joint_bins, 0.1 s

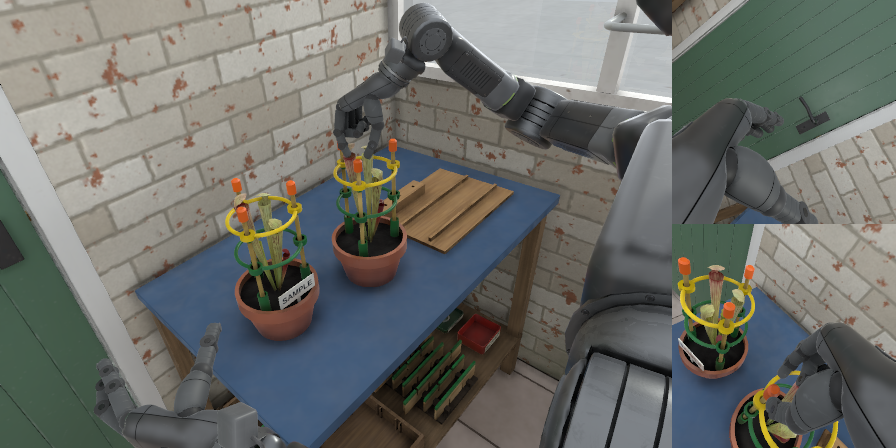R joints 75 43 -41 107 70 -92 42, 504 -165 330, -6 23 -97, 97 23 0, 12, tips 15 28 124, 16 66 125, 6 43 74, -10 40 66, -22 39 59. L joints 0 6 25 140 31 -50 84, 448 305 304, 81 -57 8, -58 -81 10, 96, tips 15 12 123, 21 -106 124, 4 -106 125, -13 -107 122, -28 -104 102. Torso joints 267. Base. Camera 73 434 679, 53 -63 -56, -80 -59 -9

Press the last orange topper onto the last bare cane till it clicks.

125 129 128 129 128 130 128 33 128 128 128 128 128 128 128 128 128 128 128 128 128 128 128 128 128 128 128 128 128 128 255 128 128 128 128 128 128 128 128 128 128 128 128 128 128 128 128 128 128 128
